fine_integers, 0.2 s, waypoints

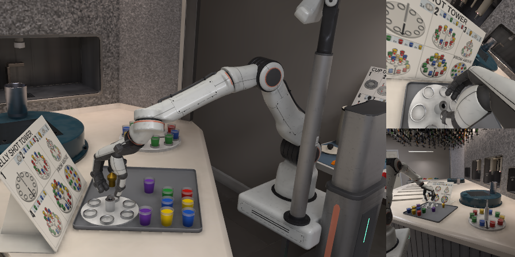R 343 635 87, 0 0 -100, 97 26 0, 40, tips 22 36 177, 34 97 178, 10 97 178, -14 57 93, -30 55 84. Camera -687 1247 719, 69 -64 -33, -66 -74 6
34279,63529,8681,-19150,-24896,-24,3997,2162,3591,17651,3388,9709,17773,956,9725,17829,-1391,5691,9338,-3009,5537,8423

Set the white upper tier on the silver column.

34396,63611,7491,-19149,-24898,-25,4033,2167,3599,17652,3387,9637,17773,953,9717,17829,-1395,5695,9354,-3015,5542,8350
